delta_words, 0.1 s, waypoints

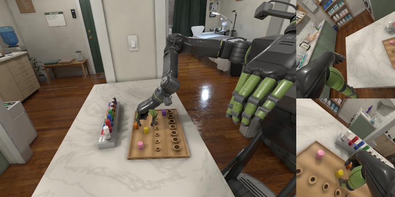R -39 449 578, -5 100 0, -100 -5 0, 26, tips 15 19 124, 15 75 125, 7 44 74, -10 41 65, -22 39 60. L 206 176 269, 0 100 0, 91 0 41, 96, tips 15 12 123, 21 -106 124, 4 -106 125, -13 -107 122, -28 -104 102. Base. Camera 511, -3 48 88, 100 6 0

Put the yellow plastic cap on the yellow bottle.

R down 4 close 10t500509500i500491500m500500500r500500500l500500500 L away 1 tipaway 0 B500500500
